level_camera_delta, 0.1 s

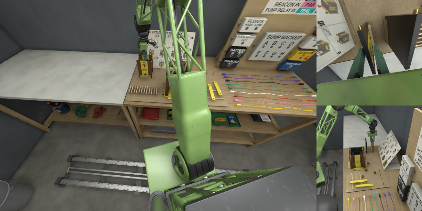R -102 473 821, 0 100 0, -7 0 -100, 26. Camera 599, 0 81 59, 100 0 0

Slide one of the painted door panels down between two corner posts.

R500500500500500500474
